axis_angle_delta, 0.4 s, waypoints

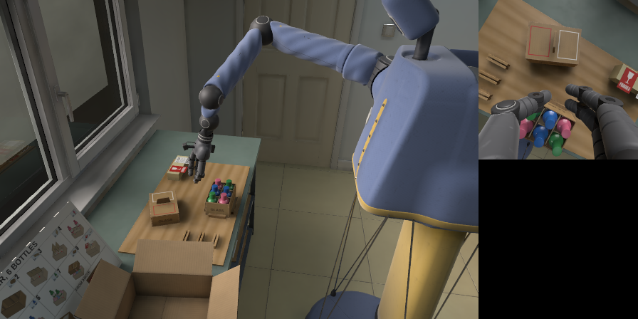R 796 -106 171, 25 3 -97, 42 -90 8, 24, tips 0 -24 177, 15 22 178, -15 23 179. Base. Camera 395 1185 1060, 14 -84 -52, -99 -17 1

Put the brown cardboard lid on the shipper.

position: 9.9 5.4 -1.3; rotation: -0.24 0.64 -0.73 3.2; thumb: 0.0 0.0 0.0; index: 0.0 0.0 0.0; middle: 0.0 0.0 0.0
base: 0.0 0.0 0.0
